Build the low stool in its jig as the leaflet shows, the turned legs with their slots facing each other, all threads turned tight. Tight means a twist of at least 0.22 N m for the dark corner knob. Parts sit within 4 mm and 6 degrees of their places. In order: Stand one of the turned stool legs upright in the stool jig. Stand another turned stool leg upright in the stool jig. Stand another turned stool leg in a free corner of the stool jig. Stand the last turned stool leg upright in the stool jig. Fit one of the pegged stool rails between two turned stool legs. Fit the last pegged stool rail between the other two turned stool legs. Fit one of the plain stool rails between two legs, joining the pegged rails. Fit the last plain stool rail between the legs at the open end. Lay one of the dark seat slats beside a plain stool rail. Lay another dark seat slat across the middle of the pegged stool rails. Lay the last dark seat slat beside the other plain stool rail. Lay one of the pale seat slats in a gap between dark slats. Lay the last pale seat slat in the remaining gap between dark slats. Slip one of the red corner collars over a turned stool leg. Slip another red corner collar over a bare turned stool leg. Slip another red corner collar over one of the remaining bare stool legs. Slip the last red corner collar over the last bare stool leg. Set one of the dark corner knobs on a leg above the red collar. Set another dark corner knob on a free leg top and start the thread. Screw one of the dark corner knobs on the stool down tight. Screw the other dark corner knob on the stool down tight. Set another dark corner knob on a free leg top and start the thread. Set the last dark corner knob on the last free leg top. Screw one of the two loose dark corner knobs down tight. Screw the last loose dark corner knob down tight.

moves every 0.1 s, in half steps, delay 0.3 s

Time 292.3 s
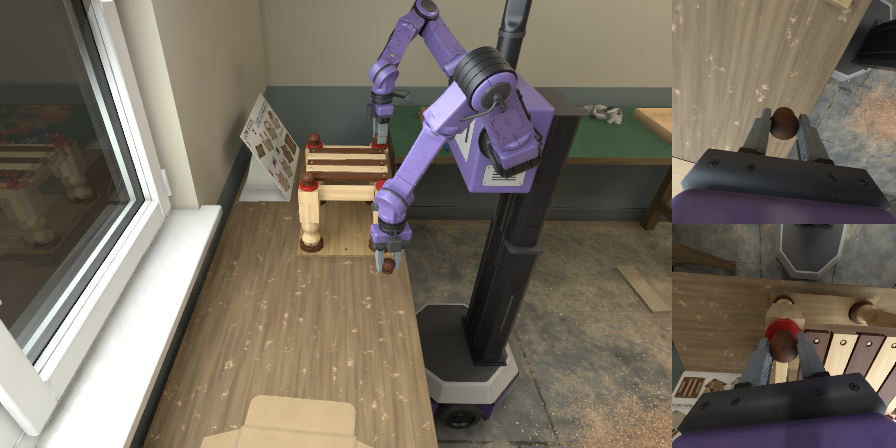C537 R537661584500600500523500403037e574579654 L534695467500600500599500513036e568566448

L498404599501536498500e537480504
L502404602501536498500e530482509
L503406603501538498500e521486512
L507412607498538499500e511488521
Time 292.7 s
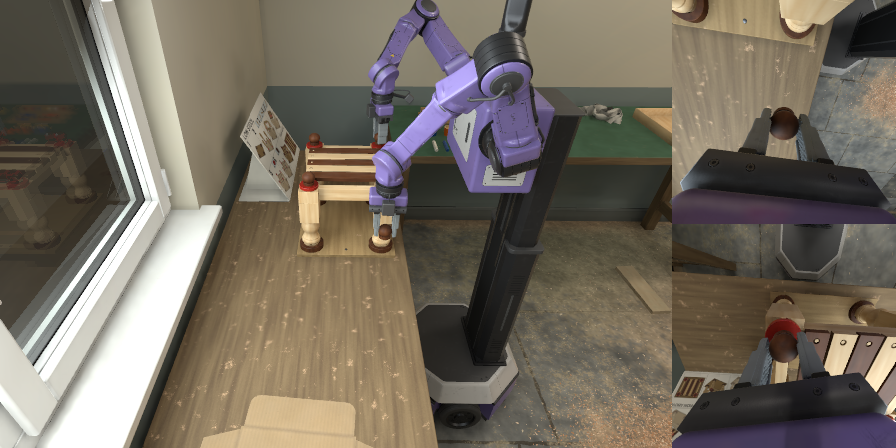C537 R537661584500600500523500403037e574579654 L533679484499600499600501491036e576561451

L510416611498540499500e501488526
L511430614501540498500
L512448608501538498500
L509482582501530498500
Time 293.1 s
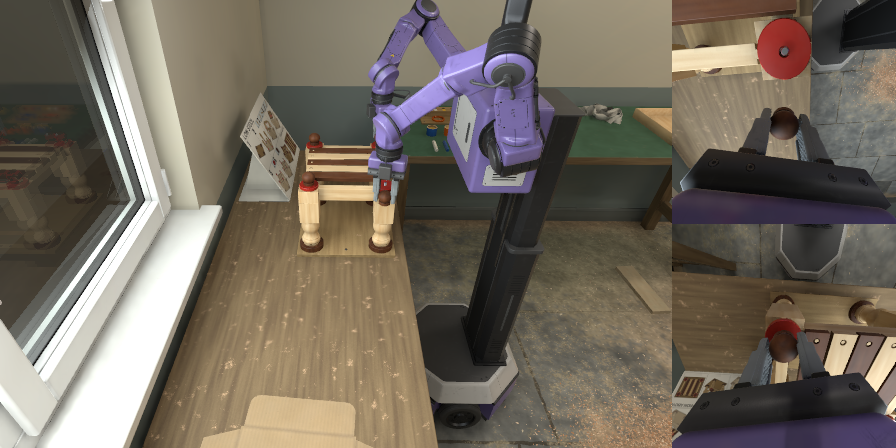C537 R537661584500600500523500403037e574579654 L534663501499600498595501469036e580557453

L507510551
L502520524503508499500
L499516509
hold
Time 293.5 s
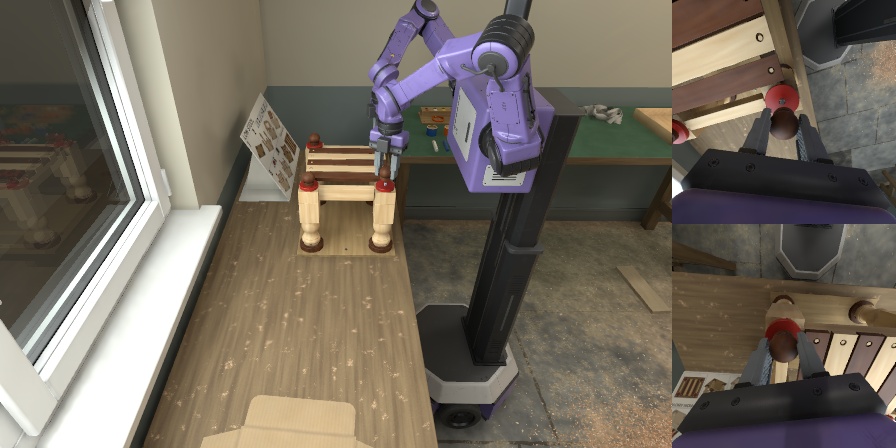C537 R537661584500600500523500403037e574579654 L536656517499600498587500451036e578556460

L499504502
hold
hold
hold
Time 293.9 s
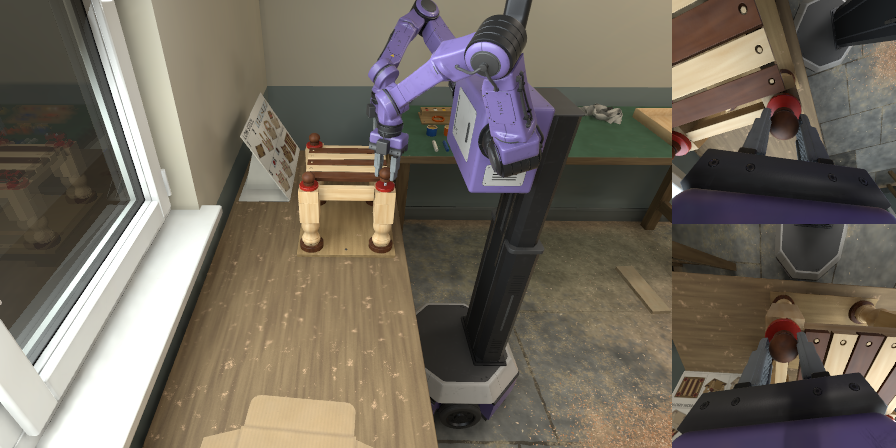C537 R537661584500600500523500403037e574579654 L536658519499600499586500449036e575556463

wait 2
L500508500
L501514498499500497500
L501518498
L500518500e486508501
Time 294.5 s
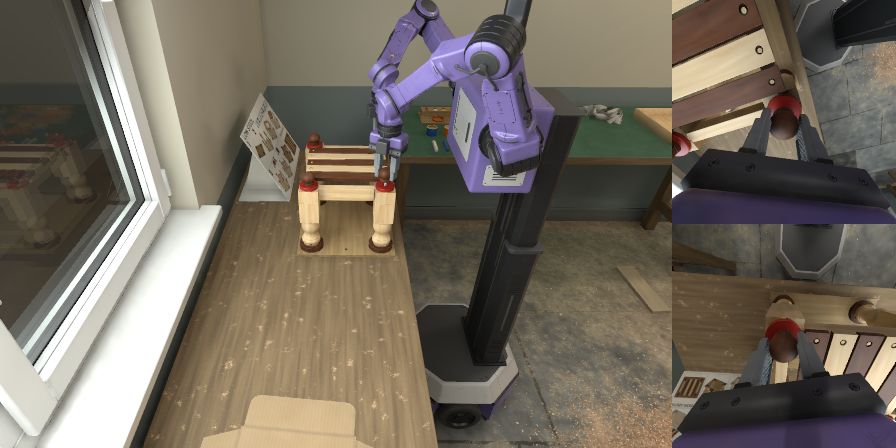C537 R537661584500600500523500403037e574579654 L536659519499600499586500449036e575556463

hold
hold
hold
hold
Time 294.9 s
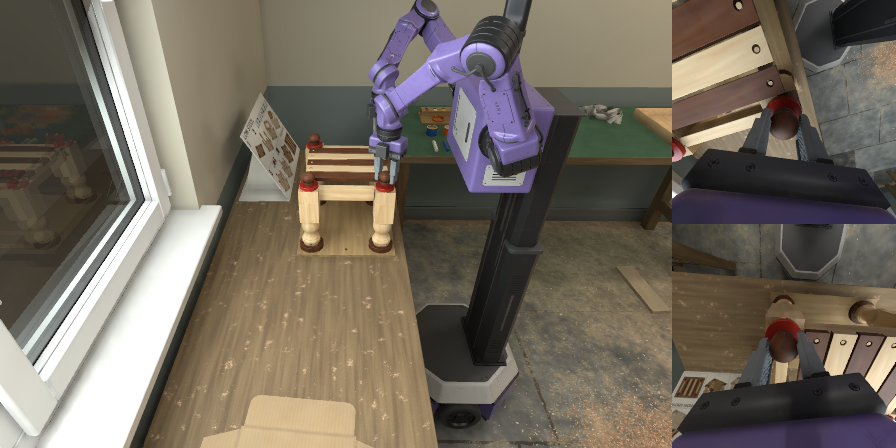C537 R537661584500600500523500403037e574579654 L536661519500600499586499449036e573557464

R500506500500542500500 L500504500500548500500
R500506500500584500500 L500504500500596500500e467532454
R500506500500618500500 L498504499500632500500
R500506500501630498500 L498504499501644498500e453558434
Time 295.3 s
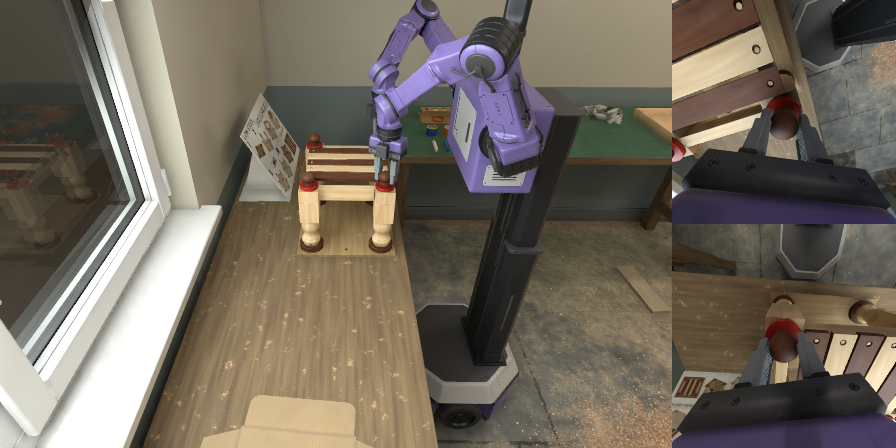C537 R537661584500600500523500403037e574579654 L536661519500600498585499448036e573557463

R499506502501632498500e501494494 L498504499501646498500
R499506502500634500500 L500504500501648498500
R501506503500634500500 L500504500500648500500e459566447
R502504501500634500500 L497504501500648500500
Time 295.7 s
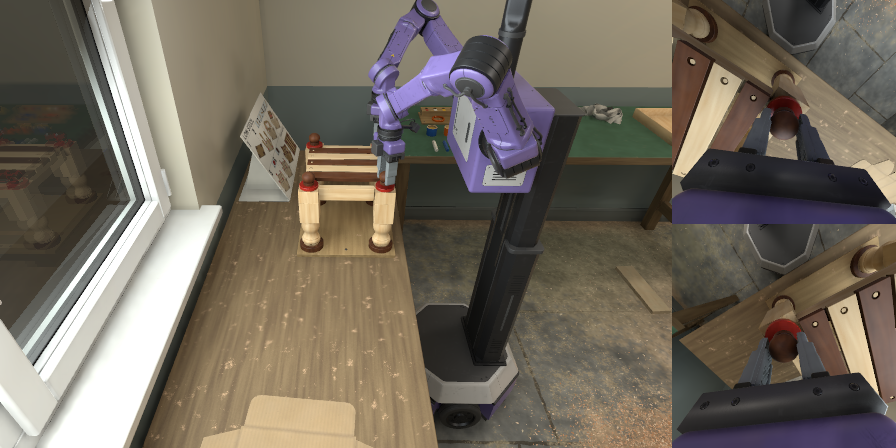C537 R537661584500600500459500409037e574579654 L536661519499600499529499404036e567563455

R502504501498634499500 L497504501501648498500
R500504500499634497500 L498504499501648498500e469566462
R500504500499634497500 L500504500500648500500
R500504500501634498500 L500504500500648500500e474564470
